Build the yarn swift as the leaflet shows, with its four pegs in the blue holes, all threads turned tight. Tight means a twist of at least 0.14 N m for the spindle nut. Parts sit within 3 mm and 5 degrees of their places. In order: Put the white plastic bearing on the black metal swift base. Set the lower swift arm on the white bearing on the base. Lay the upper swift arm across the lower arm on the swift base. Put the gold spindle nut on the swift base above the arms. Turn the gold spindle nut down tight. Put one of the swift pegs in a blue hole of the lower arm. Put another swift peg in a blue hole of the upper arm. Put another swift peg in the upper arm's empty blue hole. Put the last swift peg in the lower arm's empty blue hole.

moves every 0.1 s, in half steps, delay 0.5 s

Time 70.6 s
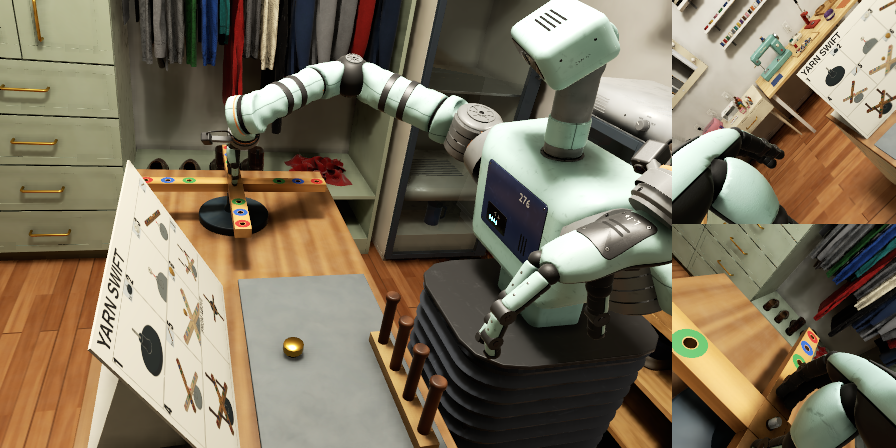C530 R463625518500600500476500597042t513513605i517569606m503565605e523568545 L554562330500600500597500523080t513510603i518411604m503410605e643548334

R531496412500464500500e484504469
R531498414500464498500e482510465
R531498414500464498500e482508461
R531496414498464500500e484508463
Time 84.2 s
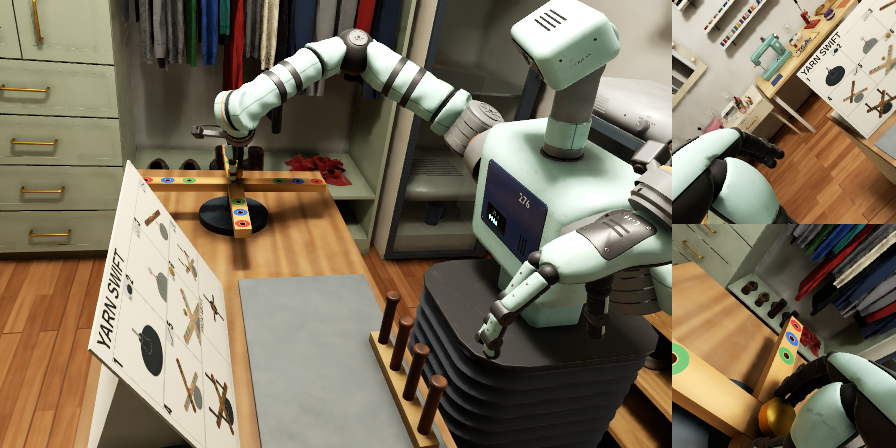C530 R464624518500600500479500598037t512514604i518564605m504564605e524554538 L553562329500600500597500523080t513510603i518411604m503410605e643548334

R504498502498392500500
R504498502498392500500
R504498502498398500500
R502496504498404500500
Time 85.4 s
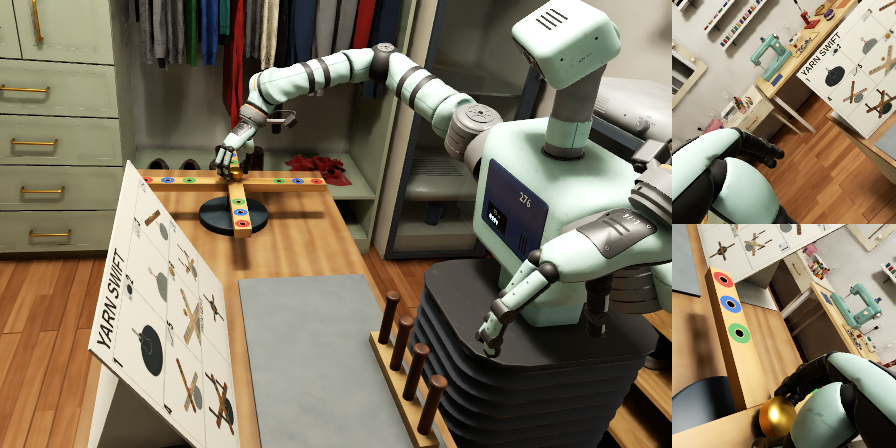C530 R465624518501600502448502415035t513515604i518563605m504563605e541567566 L554562330500600500597500523080t513510603i518411604m503410605e643548334

R502496500502600500500t504536484i499477491m500489496
R500496500500600500500
R500496500500598500500t504532485i499476491m500486495
R498496498500598500500t503529489i498479493m501487496
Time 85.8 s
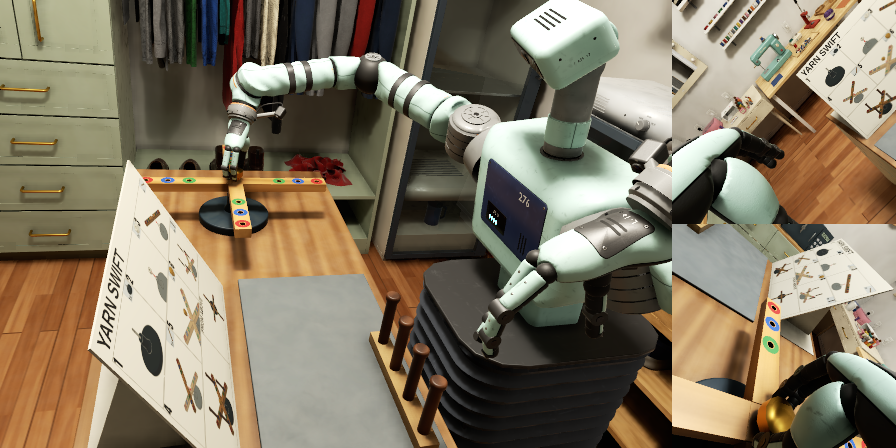C530 R465624518500600500466500406028t513518605i518559605m504559605e538570565 L553562330500600500597500523080t513510603i518411604m503410605e643548334

R498494500500600502500t502521492i497484495m501491497
R498494502500606502500t501516495i495491497m501494498
R498496504500610502500t501511497i497493498m500495499
R498496504500610502500t501508499i498495499m500497500e443488437
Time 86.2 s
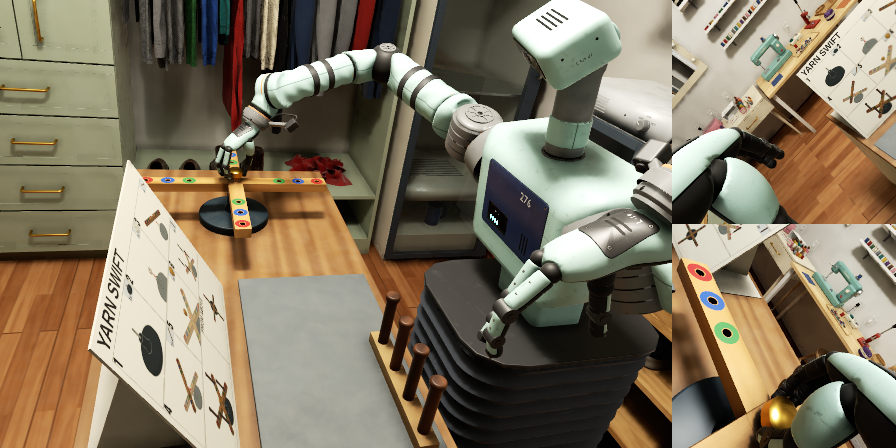C530 R465625517501600501411502455023t514523604i520557605m503559605e544564568 L554562330500600500597500523080t513510603i518411604m503410605e643548334

R500496504500608500500t500505499i499496499m500498500
R502496506502608500500t500504499i499498499e445476415
R502496506502604500500t499503499
R502494504502596500500t499505499
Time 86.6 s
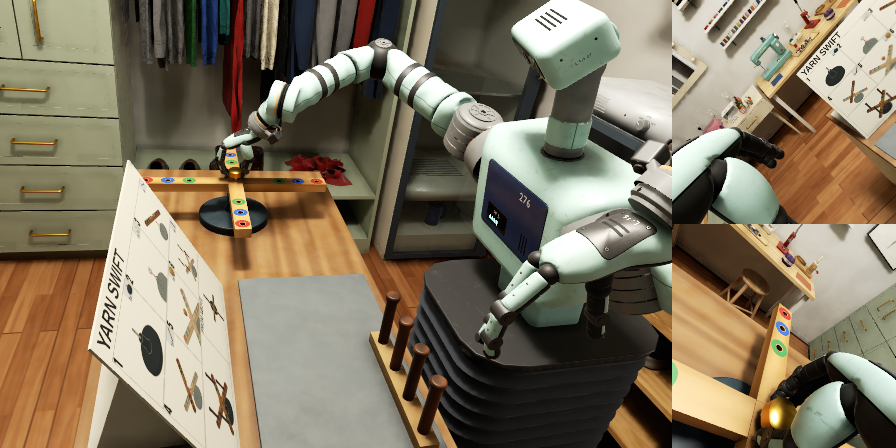C530 R464625517501600500406501533024t514521604i518557605m503559605e538562562 L554562330500600500597500524080t513510603i518411604m503410605e643548334

R504496502500584500500t500507499i500496500e467480416
R504496502500552500500t500503500i500499500m500499500e485474437
R504494502t501500500i500501500m500501500
Rt501498500m500501500
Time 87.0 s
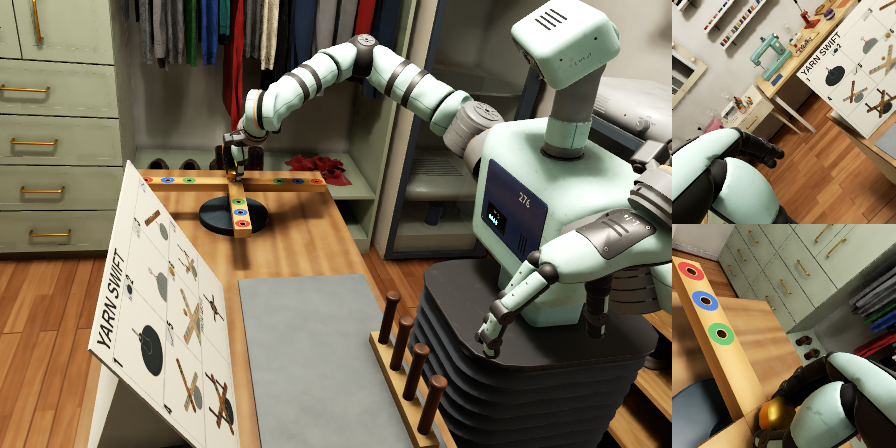C530 R464625518501600500460501591026t514519604i518558605m503559605e526557545 L553562330500600500597500523080t513510603i518411604m503410605e643548334

R504496502500500500500t501498500i500502500m500502500
Rt500498500i500502500m500503500
Rt500496500i500504500m500504500
hold
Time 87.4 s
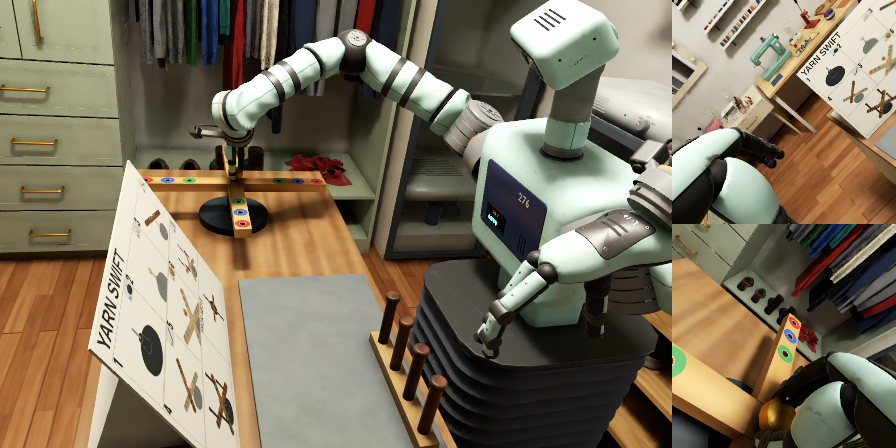C530 R464624518501600500500500600028t513518605i518559605m503559606e522553533 L554562330500600500597500523080t513510603i518411604m503410605e644548334

Rt499498500m500503500
R502498502500478500500
R502498502500436500500i500501500m500501500
R502498502498404500500
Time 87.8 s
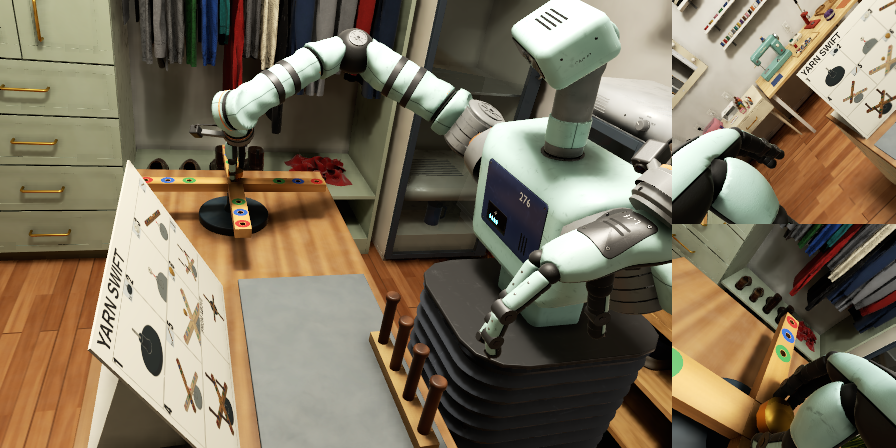C530 R464624518501600500500500600033t514516605i518561605m503562605e522553533 L554562330500600500597500523080t513510603i518411604m503410605e644548334

R504498502498394500500
R504496500498392502500
R502498500498392502500
R502498500500392500500
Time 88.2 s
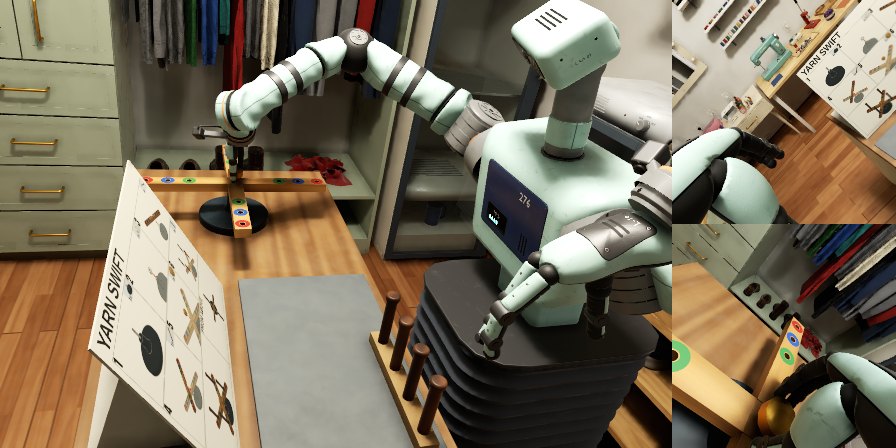C530 R464624518501600500477500597038t513514605i518564605m503565605e524553538 L553562329500600500597500523080t513510603i518411604m503410605e643548334

R502498500500392500500
R504498502498394500500
R504496504498400500500
R502496504498404500500
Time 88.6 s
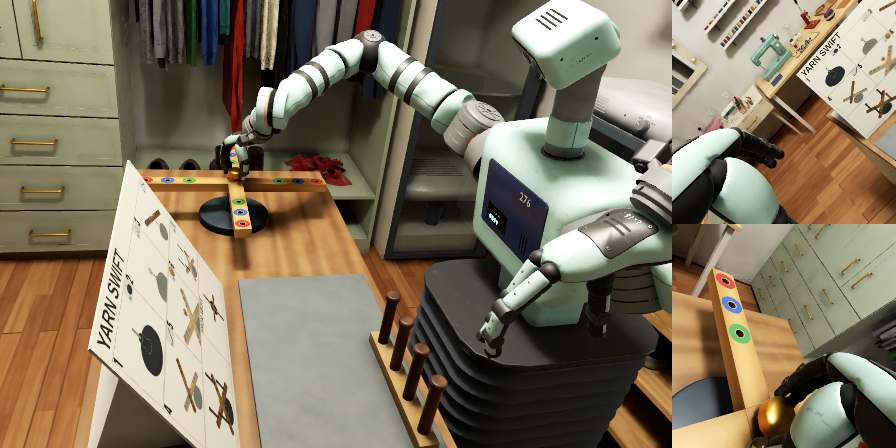C530 R464624517501600500413500549038t513514605i518564605m503565605e535558557 L554562330500600500597500523080t513510603i518411604m503410605e643548334

R500496502498404500500
R500496502498404498500t499503500i500498500m500497500
R502498502496398498500t499506500i500495500m500495500
R502498500496398500500m500495500
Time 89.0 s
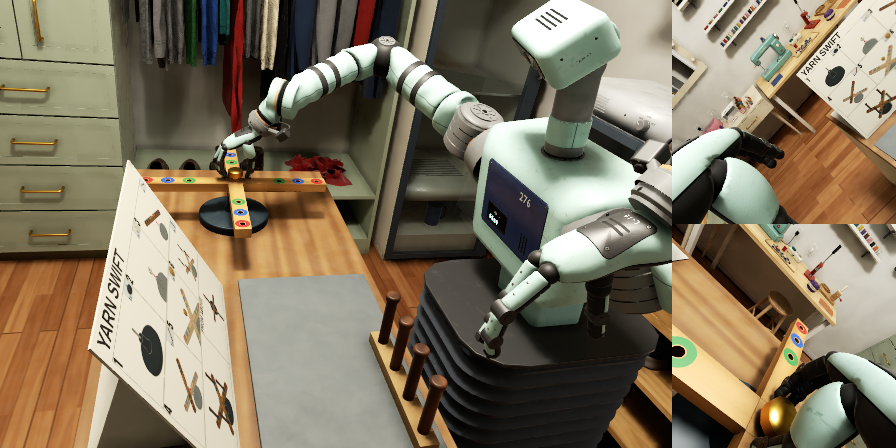C530 R465624517501600502404501471038t513514605i518564605m503565605e544562567 L554562330500600500597500523080t513510603i518411604m503410605e643548334

R502496500498434502500t500505500i500496500m500495500
R502496500498482502500t501506499i500497500m500497499
R504496500500538500500t502522493i499487496m501493497e519496519
R504496500502584500500t503533486i499479493m501489496
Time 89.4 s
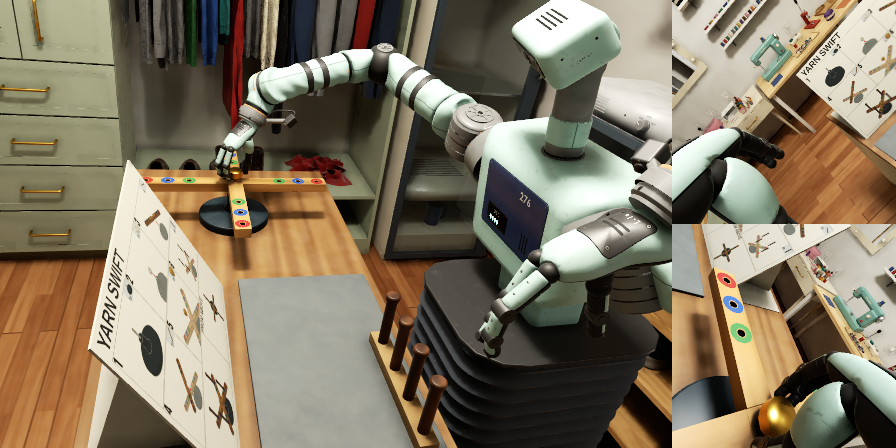C530 R465624518501600501450502413034t513516605i518563605m503563606e540568566 L554562330500600500597500523080t513510603i518411604m503410605e643548334

R502496500502600500500t503526491i499484495m501492497
R502496498500600500500t504528490i499481494m500489497
R502496498498600500500
R500496498500598502500t505524491i499484495m500491497
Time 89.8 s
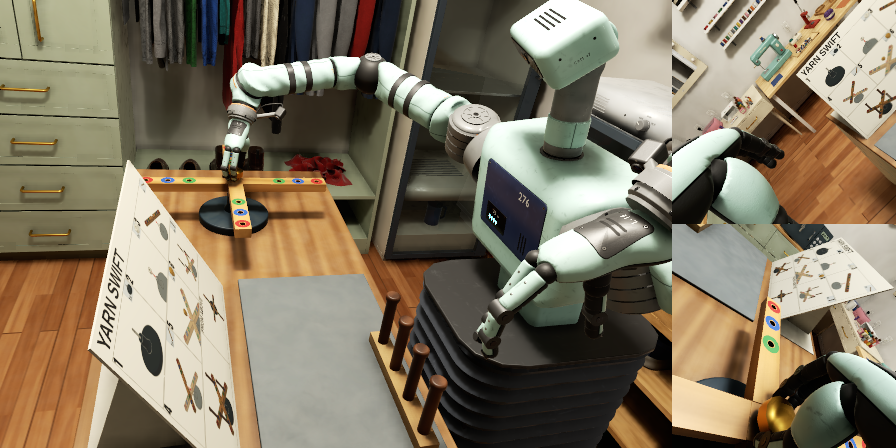C530 R465625518500600500465500406027t512520604i518559605m503559605e538570565 L553562330500600500597500523080t513510603i518411604m503410605e643548334

R500496498500602502500t504517495i499489497m501494498
R500494498500606502500t504512497i499492498m501496499
R498496500500608502500t503508498i499494499m500497499
R498496500502610502500t503506499i499495500m500497500e442484435
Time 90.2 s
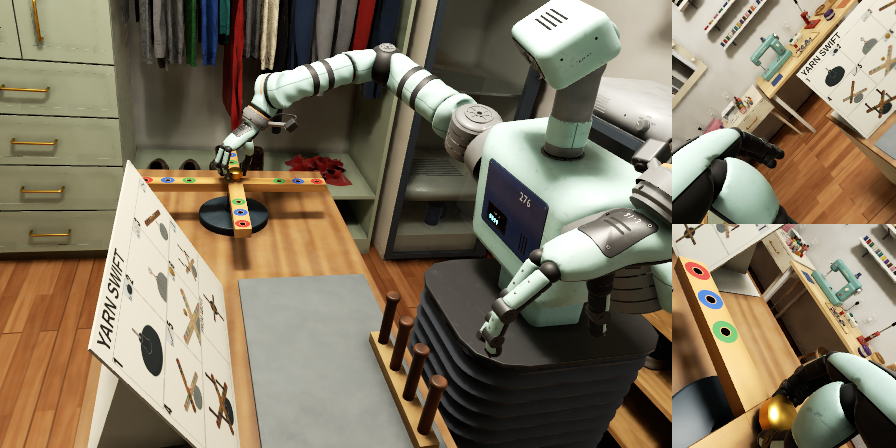C530 R465625518501600501410502456024t511522604i518559605m503559605e544564568 L554562330500600500597500523080t513510603i518411604m503410605e643548334

R500496500502610500500
R500496500502610500500t502512497i500493498m500497499e443474411
R500496502502606500500t502515496i500491497m500495498
R500494502502598500500t502513497i500492498m500496499
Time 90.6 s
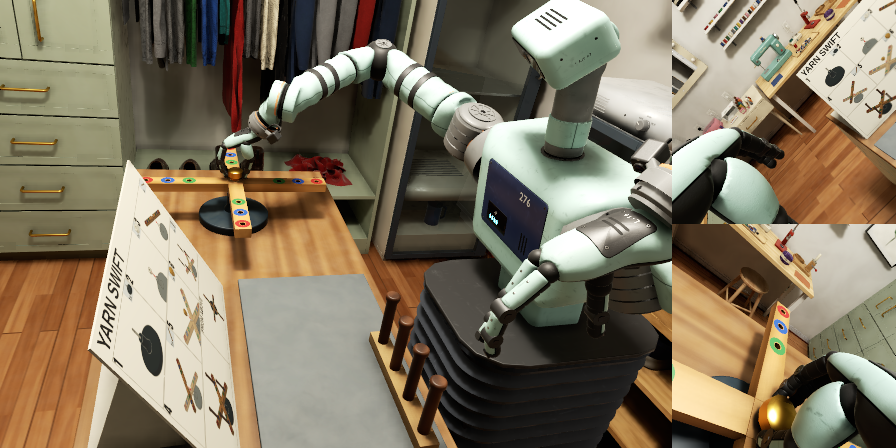C530 R464625518501600499406501534026t512520604i518559605m503559605e538562562 L554562330500600500597500523080t513510603i518411604m503410605e643548334

R500496502502584500500t502509498i500495499m500498499e469478414
R500494502502548500500t501502500i500499500m500499500
Rt500499500i500501500m500501500
Rt501498500i499501500m500501500
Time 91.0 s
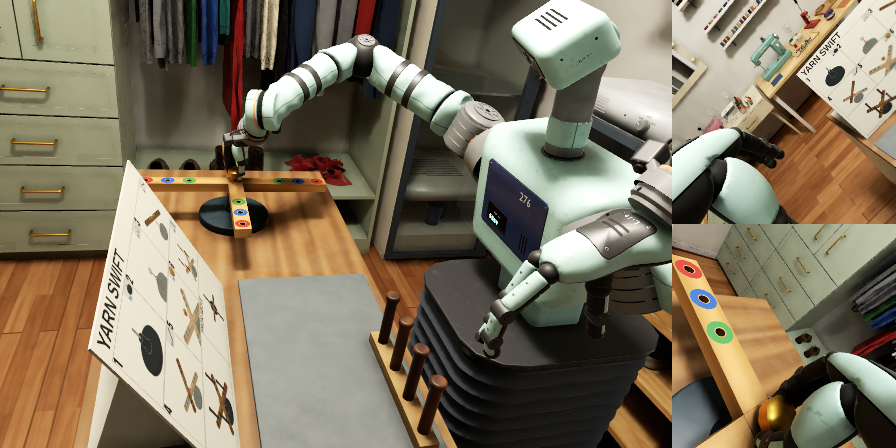C530 R464625518501600499461501592026t512520604i518559605m503558605e526557545 L554562330500600500597500523080t513510603i518411604m503410605e643548334

Rt501498500i499502500m500502500
Rt501498500i500503500m500503500
Rt500496500i500504500m500505500
Rt500496500m501504500
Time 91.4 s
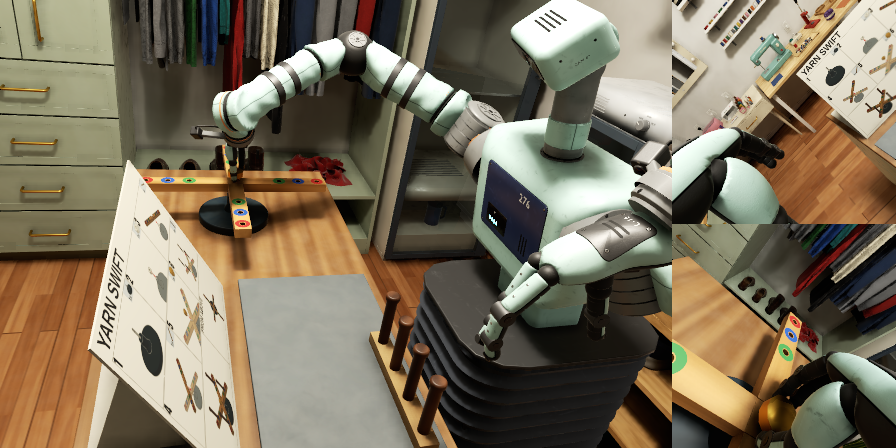C530 R464625518501600499499501600028t511519604i518560605m503559605e522554534 L554562329500600500597500523080t513510603i518411604m503410605e643549334

Rt500497500
R502498502500472500500t501499500
R502498502500428500500
R504498502500400502500
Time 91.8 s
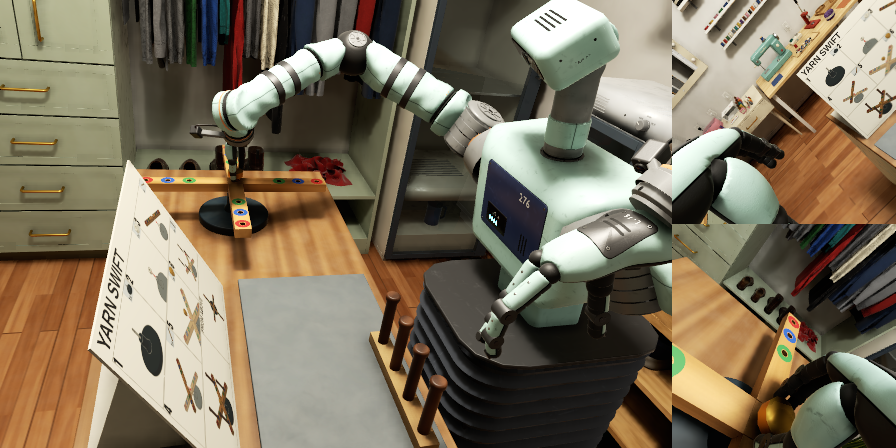C530 R464624518501600500499500600033t512516604i518563605m503562605e522554533 L554562330500600500597500523080t513510603i518411604m503410605e643549334

R504496502498392502500
R504496502498392500500e548518582
R502498500500392500500
R502498500500392500500
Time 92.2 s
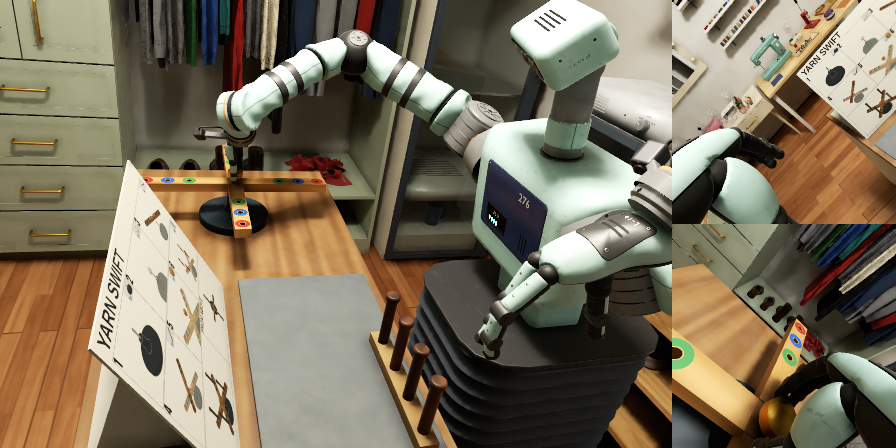C530 R464625518501600500473500596038t513514604i518564605m504565605e525555540 L553562329500600500597500523080t513510603i518411604m503410605e643549334

R504498500498392500500
R504498502498396500500
R504498504498402500500
R502496504498404500500
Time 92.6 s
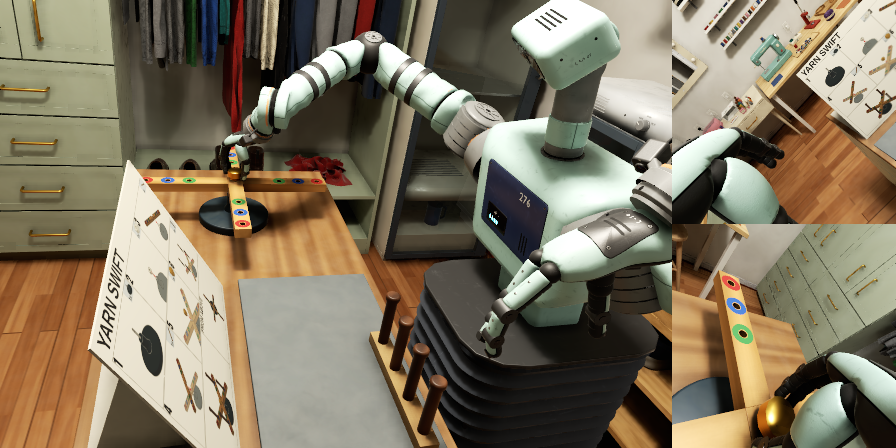C530 R464624517501600501411500545038t513514604i518564605m504565605e535558558 L554561330500600500597500523080t513510603i518411604m503410605e643548334

R500496502498404500500
R500496502498402498500t500504500i500497500m500496500
R502496500498398498500t500505500i500495500m500495500
R502496500496404500500t500505500i500495500m500495500
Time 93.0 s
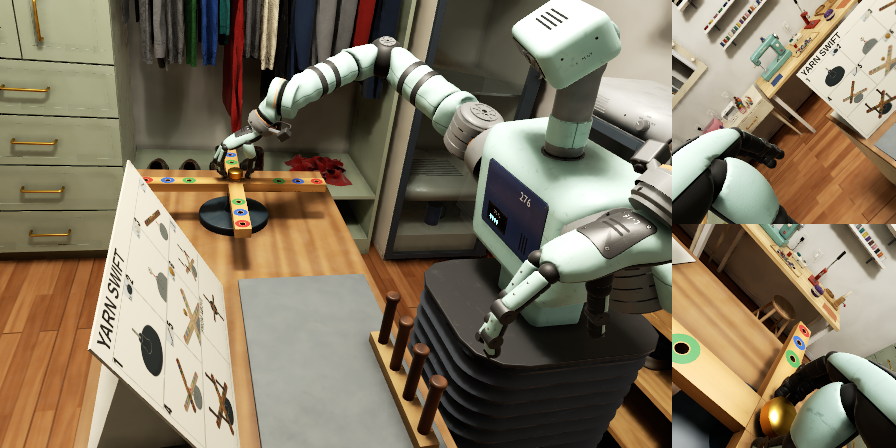C530 R465625517501600502406501467038t513514604i518564605m504565605e544562567 L554562330500600500597500523080t513510603i518411604m503410605e643548334

R502498500496442502500t500505500i500495500m500496500
R502498500498492502500t500505499i500497499m500498499
R504496500502548500500t501520495i500488497m500494498e523494523
R502496500502590498500t503532488i499480493m500490496
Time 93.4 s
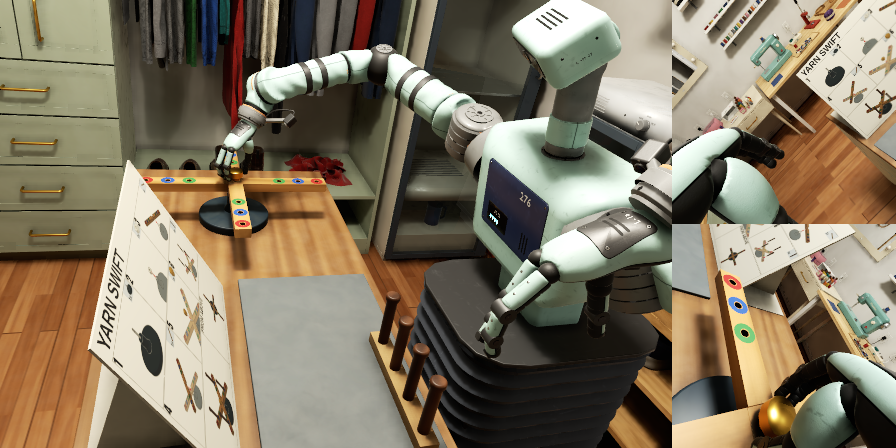C530 R465624518501600502454502411033t513516604i518562605m504562605e540568565 L554562330500600500597500523080t513510603i518411604m503410605e643548334

R502496500500602500500t504534485i499478492m500488495
R500496498500600502500t504531487m500488496
R500496498500596500500t503529488i499479493
R500496500500598500500t502524491i499483495m501490497
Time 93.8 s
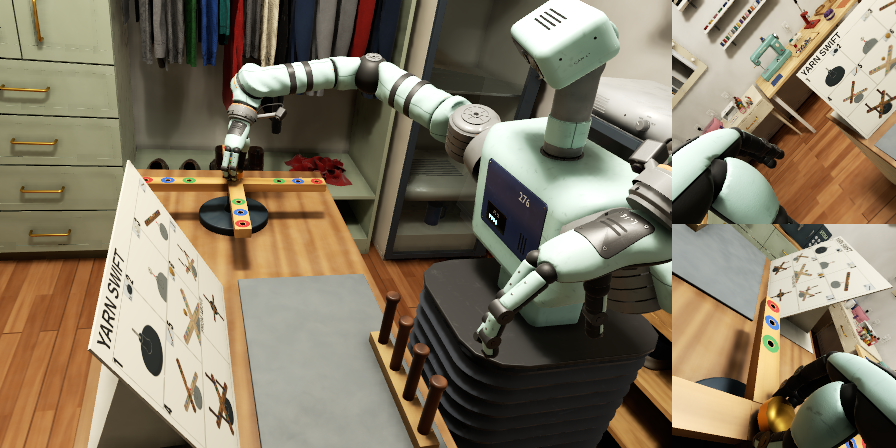C530 R465625518500600501462501408026t513520604i518559605m504559605e539570565 L553562330500600500597500523080t513510603i518411604m503410605e643548334

R498496500500602502500t501517495i499488497m501493498
R498496502500606502500t501512497i499491498m501495499e460490462
R498496502500608500500t501508498i498494499m501496499
R498496502502610500500t501506499i499496499m501497500
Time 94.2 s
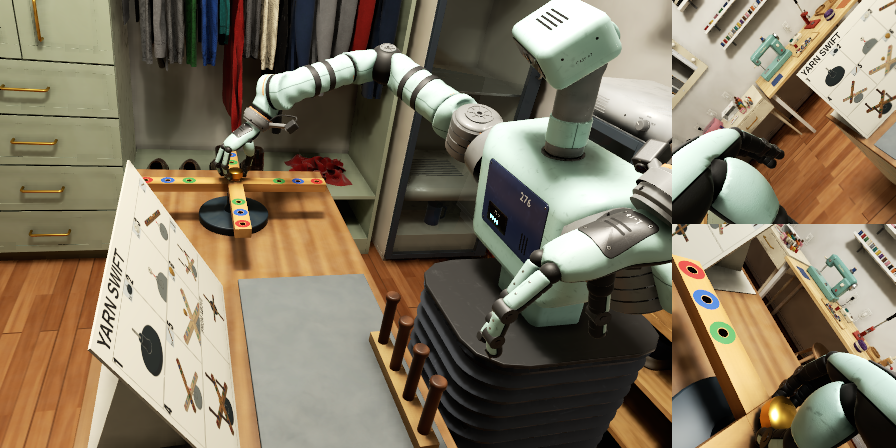C530 R465625517501600501409501460023t513522604i518557605m503559605e544564568 L554562330500600500597500523080t513510603i518411604m503410605e643548334

R500496504502610500500t501504499i499497499e440480419
R502496504502610500500t501505499
R502496504502604498500t501509498i499495499m500496499e451480410
R502496504502596498500t501514496i499492498m500495498
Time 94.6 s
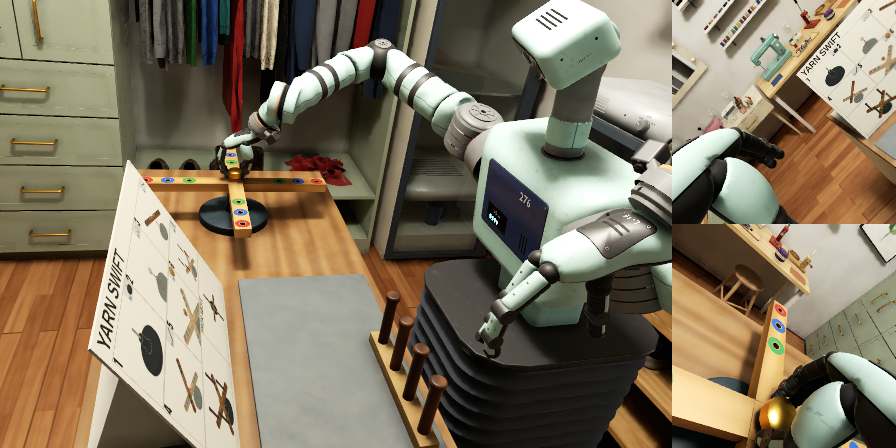C530 R464625517501600499407501537025t513520604i519558605m503559605e537562561 L554562330500600500597500523080t513510603i518411604m503410605e643548334

R504496502502576498500t501509498i499495499m500497499e472476417
R504494502502540500500t500501500i500499500m501500500
Rt500498500i500501500m500501500
Rt500498500i500502500m500502500
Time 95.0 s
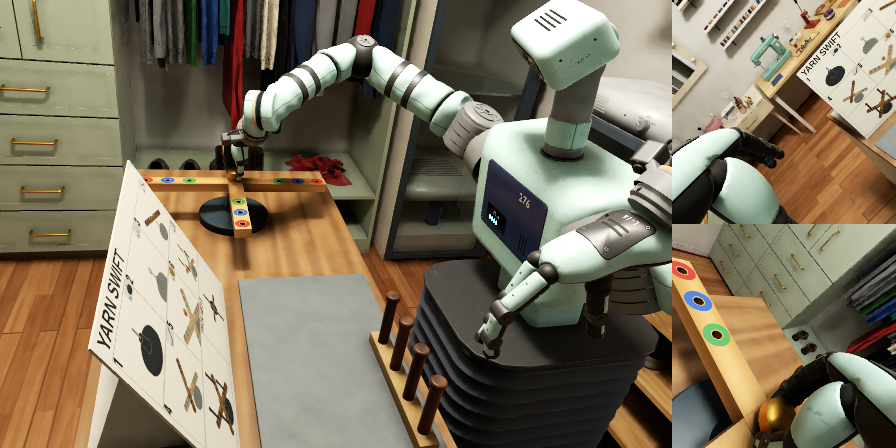C530 R464625518500600499464501593026t513519604i518558605m504558606e526558544 L553562330500600500597500523080t513510603i518411604m503410605e643548334

R502496502t500498500i500503500m500503500
Rt500498500i500503500m500503500
Rt500496500i500503500m500504500
hold
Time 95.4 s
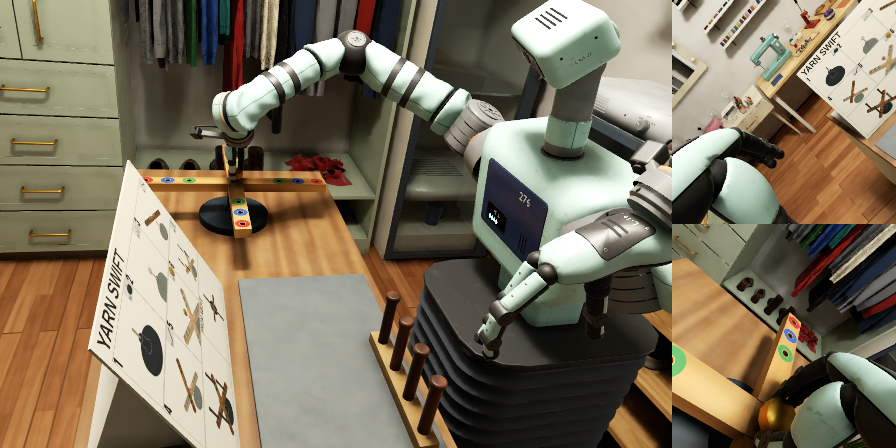C530 R464625518500600500499500600028t513518604i518559605m504559606e522554534 L553562330500600500597500523080t513510603i518411604m503410605e644548334

R502498502500496500500t500498500i500502500m500503500
R502498502500462500500m500501500
R502498500498420500500
R504496500498398500500t500501500i500501500
